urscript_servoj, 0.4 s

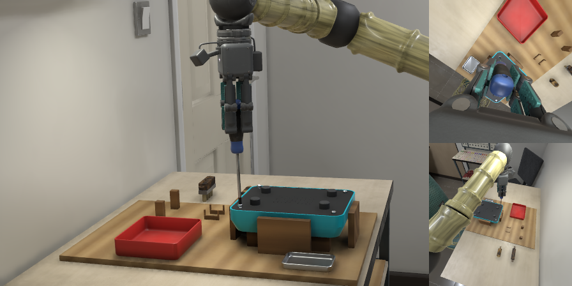R joints 112 19 91 93 -69 -97 -126, 687 98 1108, 0 1 -100, 37 -93 -1, 31. Torso joints 530. Base. Camera 394 1362 1339, 25 -95 -20, -97 -25 -4
servoj([1.9519, 0.3292, 1.5960, 1.6240, -1.1984, -1.6874, -2.1972])
rq_move(185)
set_torso([0.530])
set_base([0.000, 0.000, 0.0000])

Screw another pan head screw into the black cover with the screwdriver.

servoj([2.0311, 0.3238, 1.4904, 1.6263, -1.1325, -1.6138, -1.3771])
rq_move(255)
set_torso([0.529])
set_base([0.000, 0.000, 0.0002])
